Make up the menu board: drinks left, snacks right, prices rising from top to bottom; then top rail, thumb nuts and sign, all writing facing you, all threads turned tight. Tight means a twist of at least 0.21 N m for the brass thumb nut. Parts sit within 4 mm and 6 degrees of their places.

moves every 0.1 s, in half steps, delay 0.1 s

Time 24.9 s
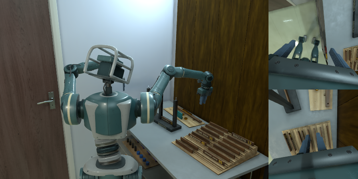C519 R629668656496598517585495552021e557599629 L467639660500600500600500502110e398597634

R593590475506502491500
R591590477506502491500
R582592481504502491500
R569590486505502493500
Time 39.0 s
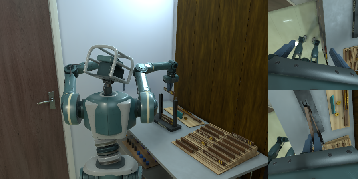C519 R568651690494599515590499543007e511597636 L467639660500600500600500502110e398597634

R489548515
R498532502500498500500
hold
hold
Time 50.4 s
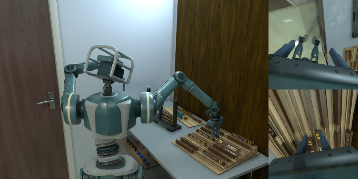C519 R639707613514599507584484551036e572609624 L467639660500600500600500502110e398597634

R505542505
R507540503
R511526492
R514512481
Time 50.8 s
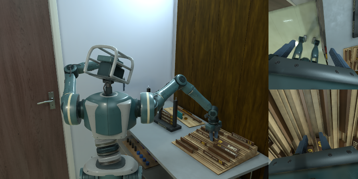C519 R639716615513599507585485551036e575614624 L467638660500600500600500502110e398597634

R515504474
R517500472
R517500474
R517500472
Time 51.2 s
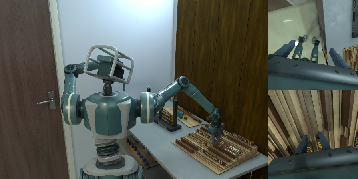C519 R642718610513599508584485551036e578616621 L467639660500600500600500502110e398597634

R515500472
R515500474
R517500474
R517500472
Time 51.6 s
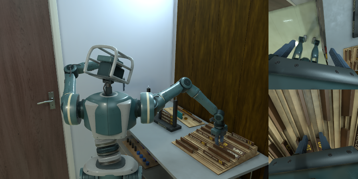C519 R646718604513599508584485551036e582617617 L467639660500600500600500502110e398597634

R515500474
R516500476
R509500486
hold
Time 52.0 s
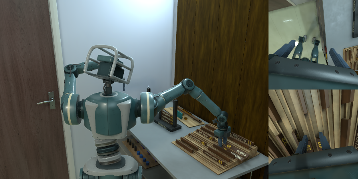C519 R649718599513599508584485551036e585618614 L467639660500600500600500502110e398597634

hold
hold
R496476501
R494452499500502500500
R495446497500512500500
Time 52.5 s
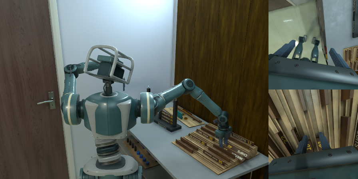C519 R649716598513599507585485551036e584617614 L468639660500600500600500502110e398597634

R500454490498526502500
R508470480497550507500
R514486470497570507500
R517492464500582508500
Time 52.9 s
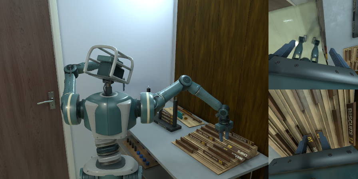C519 R649706596512599504594487532036e581614616 L467639660500600500600500502110e398597634

R519492463502588508500
R519492463502588508500
R519490463502590508500
R520492467504590507500
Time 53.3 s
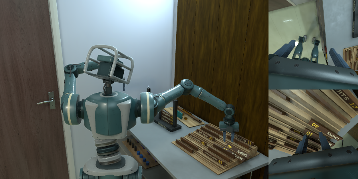C519 R653704587506600498594493468036e585621614 L467639660500600500600500502110e398597634

R520492467507590507500
R518498470512588508500
R519504472516586507500
R519508474519584504500
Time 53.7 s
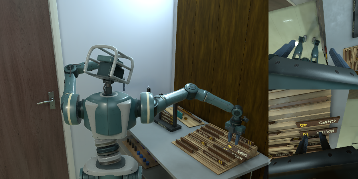C519 R658703579499600503546503411036e592626604 L467639660500600500600500502110e398597634

R521512475522584499500
R523512475524584495500
R525512472523582493500
R527512472520582490500
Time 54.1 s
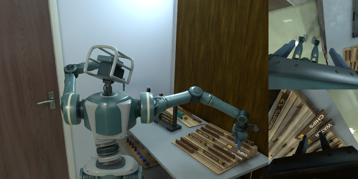C519 R662705574505598517491518402036e595626597 L467639660500600500600500502110e398597634

R526512470518584488500
R525510472516578487500e496500509
R523510473513572485500
R519508476509558486500
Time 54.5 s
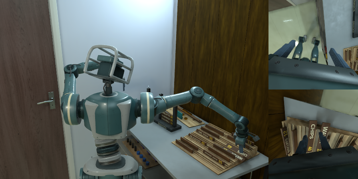C519 R667708568526594522439534429036e596626595 L467638660500600500600500502110e398597634

R513504485504538491500
R507502493501518496500
hold
R500500500500500500500
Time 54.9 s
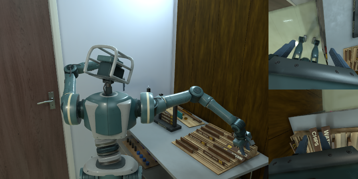C519 R671709564539591516422542453036e595626597 L467639660500600500600500502110e398597634

hold
R500502500
R507516503
R513530505
R516534507
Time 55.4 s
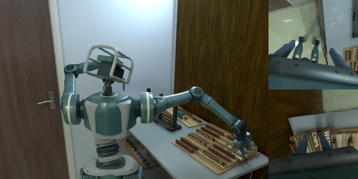C519 R672711565539591516422542453036e596626596 L467639660500600500600500502110e398597634

R514530509
R510526508
R509524506
R507516503
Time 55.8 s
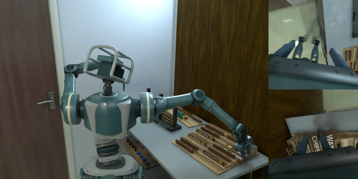C519 R674718566539591516422542453036e597629592 L467639660500600500600500502110e398597634

hold
hold
R500498500500500500464
R500500500
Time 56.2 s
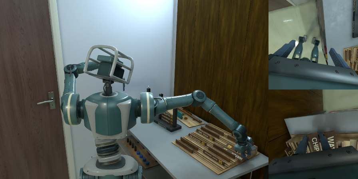C519 R675719566540590516423542453036e598630591 L467639660500600500600500502110e398597634

hold
hold
R498498500
R493486497
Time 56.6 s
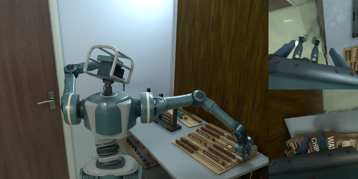C519 R675719566540590516423542453027e598630591 L467639660500600500600500502110e398597634

R488470492
R486462493498500502500
R489460494495500507500
R491456496491500516500
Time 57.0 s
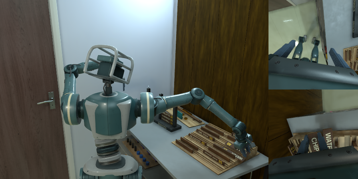C519 R673712565538591515422541453027e597628594 L467639660500600500600500502110e398597634

R493454495486500523500
R495458495486500523500
R495468495489500517500
R495484497494500509500
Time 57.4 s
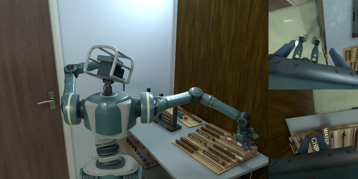C519 R671703564524597506417523450027e595628597 L467639660500600500600500502110e398597634

R500496500
R500500500
hold
R498498502 L500500500500500500460
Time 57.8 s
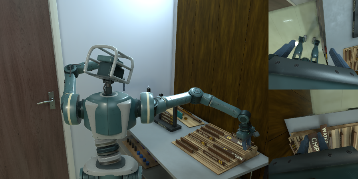C519 R671701564521598504416520449027e596628597 L467639660500600500600500502110e398597634

R490490510500498500500 L507500503499500494460
R478478523498496502500 L517502505498500488460
R461458541496492503500 L528502506498500480460
R444444556495488505500 L539502510498500472460
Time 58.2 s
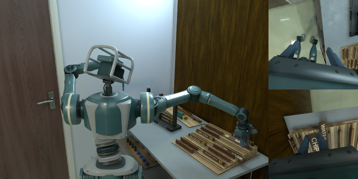C519 R667698567520598504417519447027e594626601 L470639660506600499600494502084e398598634

R432436567495488505500 L546502513497500468460
R429434570493488506500 L548504513495502466465
R427434570493486507500 L551502512495502464500
R427438570493484507500 L549500512497500464500
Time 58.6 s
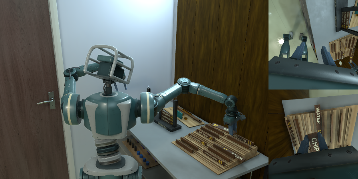C519 R653683582517599501422514439027e581618618 L480639663531595496595469501048e396604637

R425440573493486507500 L549500510497500464500
R424440575493486507500 L549500510497500464500
R422440575493484507500 L549500512497500464500
R422442577493484507500 L548500513497502464500e498538511
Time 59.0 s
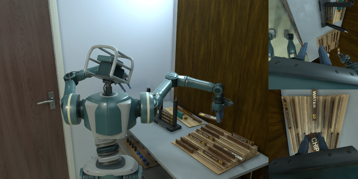C519 R636670598513599498429507430027e564612631 L492639666555583493583445503036e394612640

R422448575493486507500 L548498513495502466500
R422450575493486507500 L548498513495500466500
R420450578493484506500 L549498510497500464500
R420452578493484506500 L547496511497502464500
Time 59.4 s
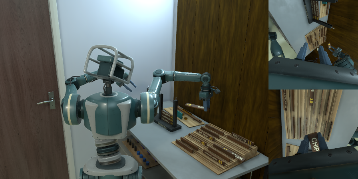C519 R619658615509599494437501422027e544608639 L502639668575565490566425504036e395621642

R420456578493486507500 L546496513497502464500
R419460580491484508500 L546498513495500464500
R417462582491484508500 L545496511495500464500
R419464580493484507500 L546494513497500464500
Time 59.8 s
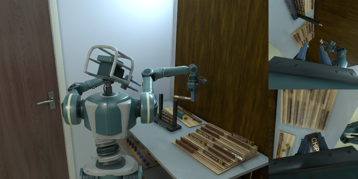C519 R601648633506599489448493415027e526608642 L513638671590542487543410506036e398634644

R419466580493484507500 L546496513497500466500
R420470580493484507500 L541496512497500466500
R424476577495486505500e456480487 L539496510495500468500
R429480570495486505500e463466479 L535496511496500470500
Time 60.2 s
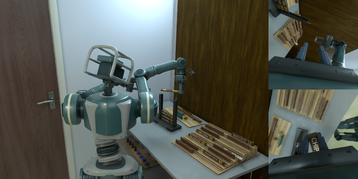C519 R583641651503599484458486410027e513608641 L522637674598517486518402509036e406648644

R450484547497490505500e480468482 L524496507498500478500
R471492528498494502500e491476488 L515498505500500488500
R486496513e496486493 L509498502499500494500
Re502496498
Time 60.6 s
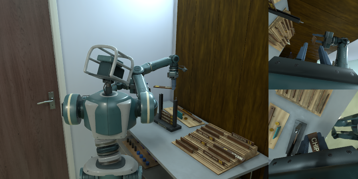C519 R574638660502598482465483408027e507602637 L527636675599503485504401511036e413656642

R500500500500500502500
hold
L502500500502500500500
L508500498506500499500
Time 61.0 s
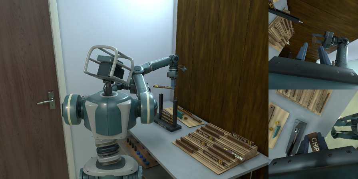C519 R573638660501598482465483408027e507601637 L527637675599502486504401511036e414657642

L518498498509500496500
L538498496513500495500
L552498495515500495500
L556496493511500496500
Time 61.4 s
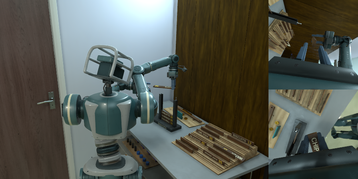C519 R573638660501598482465483408027e507601637 L533636675599501485501400503036e418657641

L552498493507500496500
L538498494
L524500495
hold
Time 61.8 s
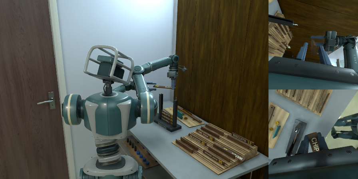C519 R573638660501598482465483408027e507601637 L544636673599499485499400498036e430656639

L502500500
L500500502500500500464
hold
hold
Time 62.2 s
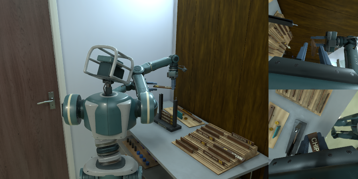C519 R573638660501598482465483408027e507601637 L544636673599499485499400498036e430656639

hold
hold
hold
hold
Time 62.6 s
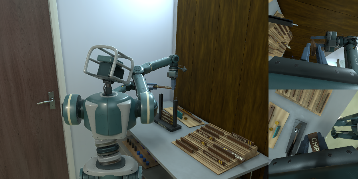C519 R573638660501598482465483408027e507601637 L544636673599499485499400498015e430656639

hold
hold
hold
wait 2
R500498500502500500515
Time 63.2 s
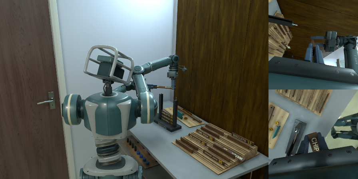C519 R573638660501598481465483408027e507601637 L544636673599499485498400497007e430656639

hold
hold
R500500500500500500500
hold
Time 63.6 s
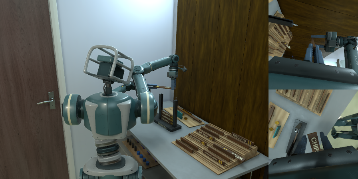C519 R573638660501598482465483408042e507601637 L544636673599499485499400498007e430656639

hold
R500498502
R501490504500498500500
R501478506502496498500e503484493 L500498500494498501500
R500466510502494498500e505470487 L502496502486496503500
R497458517504492497500e509468484 L505492505473494506500
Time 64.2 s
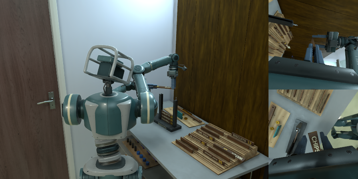C519 R574634661503598482467484407042e508597636 L544636674599500486500400501007e430655639

R497456525505490497500e512476487 L507490507455492507500
R494458532505488497500 L510486508444490507500
R493460536505486495500 L510484510438488509500
R494464540505484495500 L512484510435486509500
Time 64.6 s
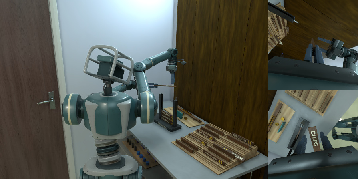C519 R573626666506599486473488405042e510594634 L546634675600501492504405530007e429652641

R493468544505484495500 L512486510435486509500e494448509
R493474546505484495500 L510486510435488509500
R491478547507484494500 L510488510435488511500
R490482549507484496500 L510488510435488511500
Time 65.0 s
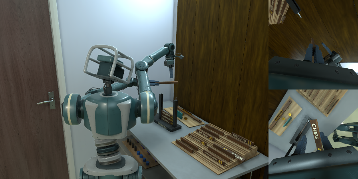C519 R571619676512599490484492402042e514593634 L548630677600507500505431572007e428641642

R490482551507482496500 L512486508435486511500
R492486549507482494500 L512488508439486511500
R491490547507484494500 L509490506441488510500
R493494536505488497500 L506492507453490508500
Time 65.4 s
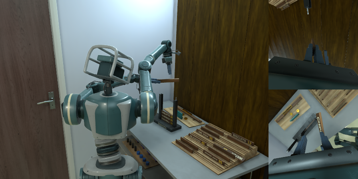C519 R569615687516599497498497400042e519593634 L551627679599517504500474596007e431629642

R495496526504492497500 L505494503468494505500
R497498513 L504496501484496501500
R499498504
hold
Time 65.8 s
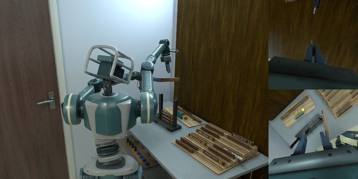C519 R568613693519598501504500400042e523593635 L552626680598522505495499600007e433624640

L500500500500500500500
R500500500
R500504488500498500481
R501508463
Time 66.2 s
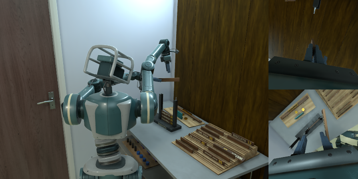C519 R568613693518598501504500400042e524593635 L552626680598522505495500600007e433624640

R499508447
R498508443
R501508457
hold
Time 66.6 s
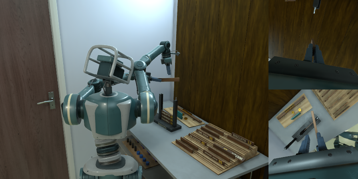C519 R568615682518598501505500400023e510592633 L552626680598522505495500600007e433624640

R501502496
hold
hold
R496514499
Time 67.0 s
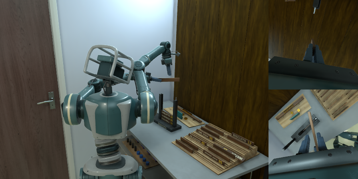C519 R568616680518598501505500400023e508592632 L552626680598522505495500600007e433624640

R493528497e481504498
R494532499
R498528498
R498528500
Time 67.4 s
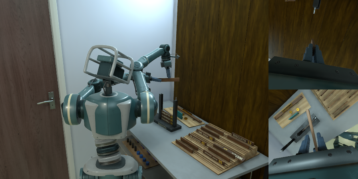C519 R567621680518598501505500400023e505593632 L552626680598522505495500600007e433624640

R500524500
R500514500
R500504500
hold
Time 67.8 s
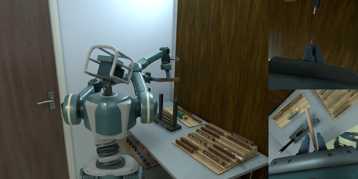C519 R567626680518598501505500400023e503595632 L552626680598522505495500600007e433624640

R500500500500500500476
hold
hold
hold
hold
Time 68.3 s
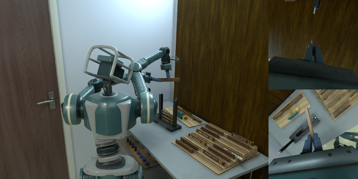C519 R567626680518598501505500400007e503595633 L552626680598522505495500600007e433624640

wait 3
L500500500500502500529
hold
R500500500500500500500
hold
